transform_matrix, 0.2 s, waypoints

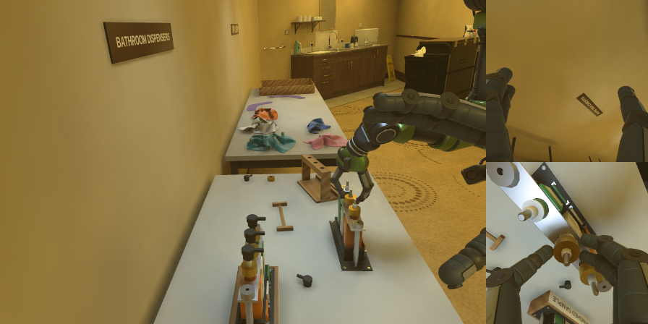R 424 -145 169, -2 0 -100, -84 55 2, 32, tips 0 -25 145, 12 25 146, -12 22 145. L 511 495 521, 96 28 -8, -25 64 -73, 126, tips 0 75 145, 12 -74 147, -12 -74 147. Base. Camera 626 767 653, 11 -92 -37, -99 -10 -7
right matrix: -0.548 -0.836 -0.019 0.424 -0.837 0.548 0.000 -0.145 0.010 0.016 -1.000 0.169; gripper: 0.032; thumb: 0.000 -0.025 0.145; index: 0.012 0.025 0.146; middle: -0.012 0.022 0.145
left matrix: 0.152 -0.252 0.956 0.511 -0.714 0.640 0.282 0.495 -0.683 -0.726 -0.082 0.521; gripper: 0.126; thumb: 0.000 0.075 0.145; index: 0.012 -0.074 0.147; middle: -0.012 -0.074 0.147
base: 0.000 0.000 0.000

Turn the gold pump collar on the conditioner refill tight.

right matrix: -0.017 -1.000 -0.001 0.426 -1.000 0.017 -0.002 -0.144 0.002 0.001 -1.000 0.170; gripper: 0.030; thumb: 0.000 -0.024 0.145; index: 0.012 0.023 0.146; middle: -0.012 0.022 0.146
left matrix: 0.150 -0.254 0.956 0.511 -0.713 0.641 0.282 0.495 -0.685 -0.724 -0.085 0.521
